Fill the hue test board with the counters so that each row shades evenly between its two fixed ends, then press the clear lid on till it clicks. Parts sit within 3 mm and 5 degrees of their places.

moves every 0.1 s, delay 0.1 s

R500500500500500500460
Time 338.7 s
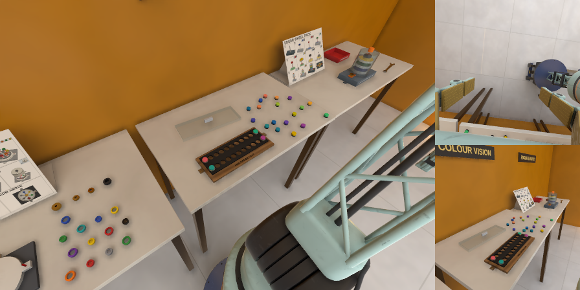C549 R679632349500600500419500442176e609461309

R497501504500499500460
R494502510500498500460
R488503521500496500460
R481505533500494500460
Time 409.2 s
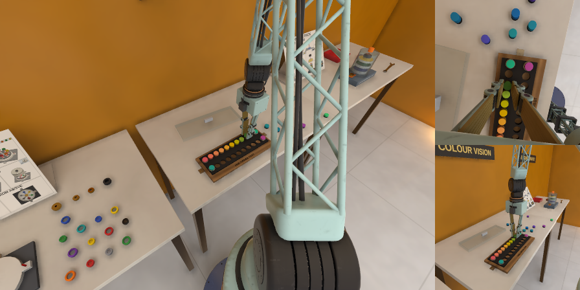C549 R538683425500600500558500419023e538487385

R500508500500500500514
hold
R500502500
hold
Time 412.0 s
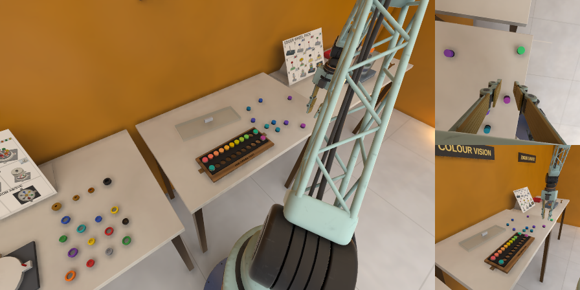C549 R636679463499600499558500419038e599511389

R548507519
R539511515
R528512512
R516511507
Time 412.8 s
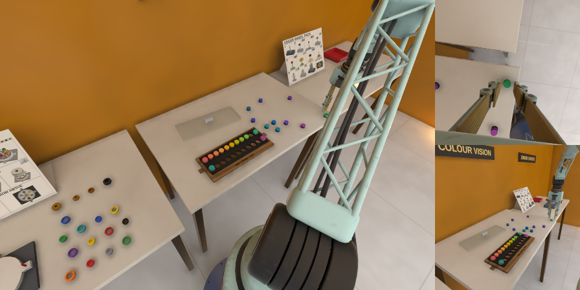C549 R661685472500600499558500419038e613528393

hold
R499505500
R499510500500500500493
R500512500
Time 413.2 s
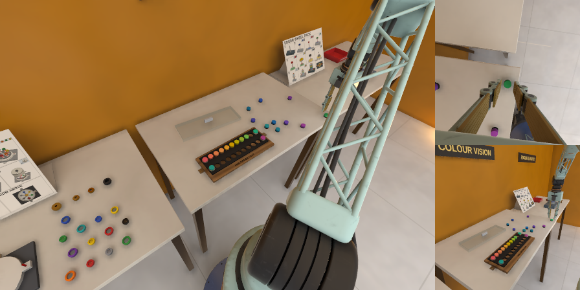C549 R661685472500600500558500419038e612528393

R500510500
R500506500
hold
hold
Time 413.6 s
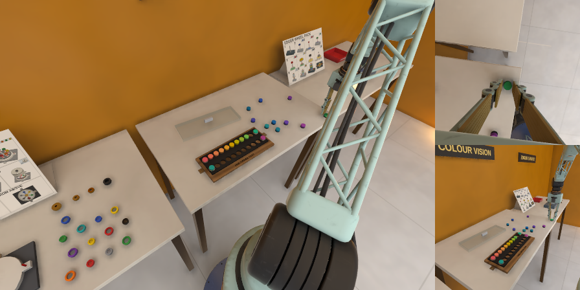C549 R660689472500600500558500419031e613531394

R500499500500500500469
R500500500
hold
hold
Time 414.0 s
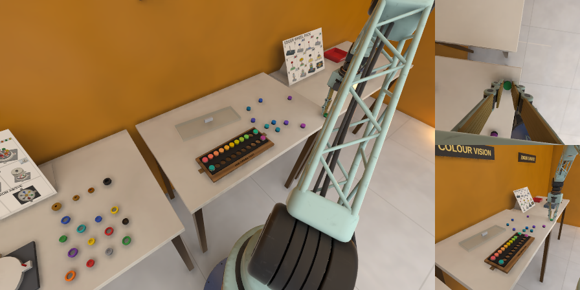C549 R660689472500600500558500419024e613531394

R500499500
R500493500
R498486499
R490478496
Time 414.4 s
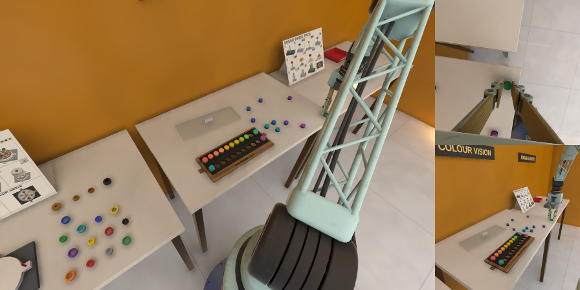C549 R660687472500600500558500419023e612530393

R480474493
R466476488
R456483484
R450492481
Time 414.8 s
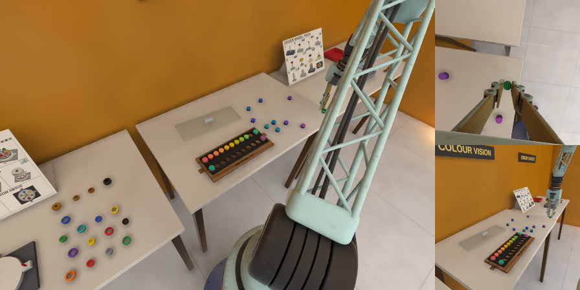C549 R650678468501600501558500419023e607519390

R448497481
R447500480
R447500481
R447500481
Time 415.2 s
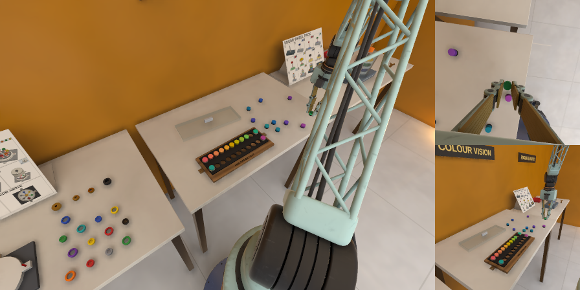C549 R628677460502600501558500419023e594506387

R448500481
R448500480
R447499480
R447500481
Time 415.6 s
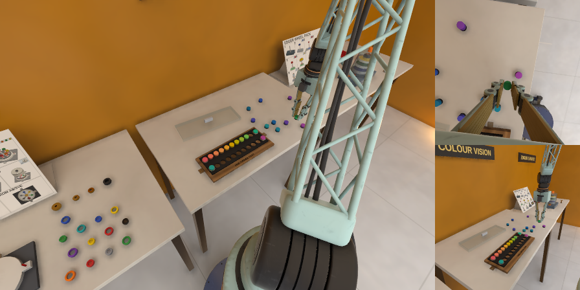C549 R606677452502600501558500419023e582498386

R448500481
R448501481
R447500481
R447500481
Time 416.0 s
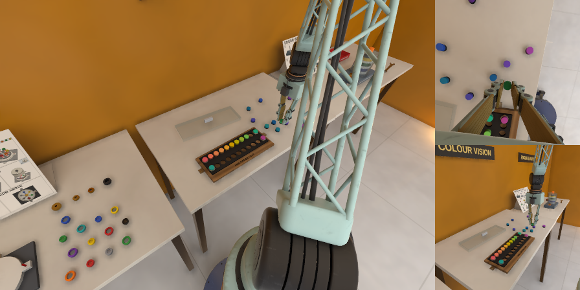C549 R584677444502600501558500419023e569492385

R448500481
R448500481
R448501482
R452502483
